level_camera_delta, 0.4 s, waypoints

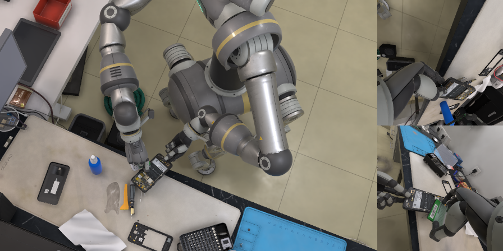R -51 1700 581, 0 100 2, 36 2 -93, 29, tips 12 11 92, 13 68 92, 5 38 53, -9 36 47, -18 35 43. L 26 1751 600, -79 -3 -62, 3 -100 2, 0, tips 13 -32 104, 20 -44 106, 6 -45 105, -8 -35 48, -18 -35 43. Camera 1802, 5 92 38, 100 -6 0

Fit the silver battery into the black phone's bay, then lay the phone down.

R500498501499500501485t500511497i501487497m500500501r500500500l500500500 L473488497499532501499t507461473i493524487m498519487r500500501l500501501
